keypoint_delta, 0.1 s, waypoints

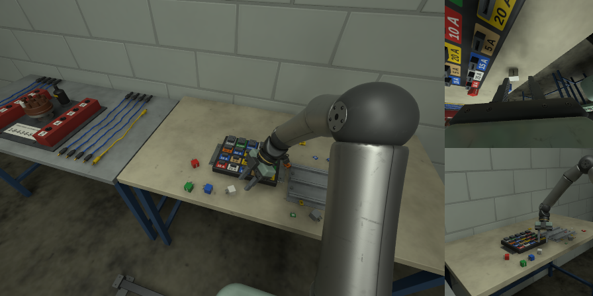R 84 624 435, -50 85 -18, 34 0 -94, 40. Base. Camera 688, 0 71 70, 100 0 0

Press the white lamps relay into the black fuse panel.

R468504503500500495504500496 B500500500
